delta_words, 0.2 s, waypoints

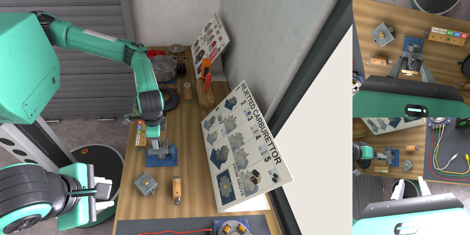R -170 460 161, 26 90 34, 24 28 -93, 39. L -83 615 424, 0 100 0, -3 0 100, 51. Base. Camera 764, 0 75 66, 100 0 0

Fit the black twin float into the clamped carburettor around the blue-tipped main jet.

R right 0 tipaway 0 L right 5 down 15 away 3 tipaway 0 close 2 B500500500
